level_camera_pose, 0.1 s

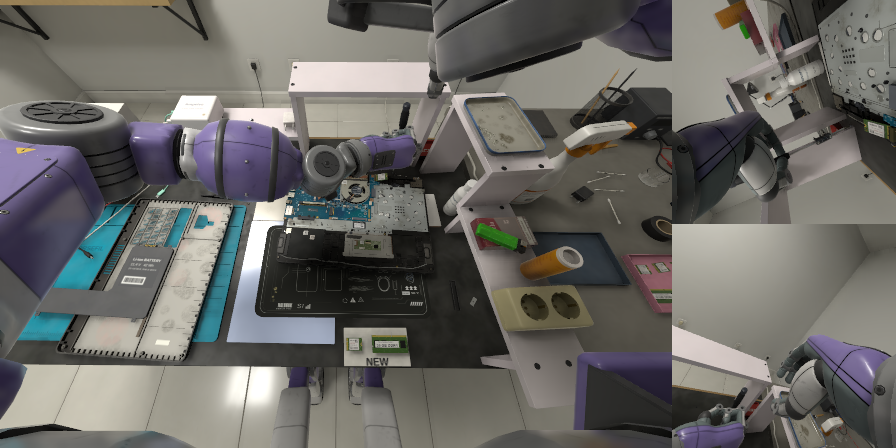R 134 164 301, 17 91 38, 38 -42 82, 31, tips 14 24 124, 24 70 125, 6 70 125, -10 40 66. L 136 342 389, 32 21 92, -95 6 32, 0, tips 18 -41 105, 19 -59 108, 6 -45 63, -10 -43 56. Base. Head 0 63. Camera 502, 0 89 45, 100 0 0
R534541325517591538538458582031t500500500i500500500m500500500r500500500 L534585347532521592405506532000t500500500i500500500m500500500r500500500 B500500500 E500500

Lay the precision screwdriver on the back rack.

R533541325517591538538458582031i500501500r500500499 L530586347526522594404517522000t503477482i506526478 E500499
